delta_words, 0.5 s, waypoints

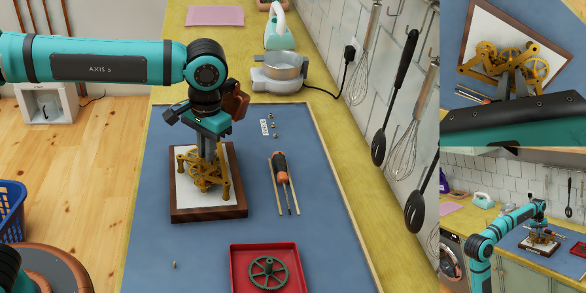R -26 594 750, 0 100 0, -73 0 69, 11. Camera 694, 0 61 80, 100 -1 0

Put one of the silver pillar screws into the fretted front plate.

R right 1 up 1 open 15
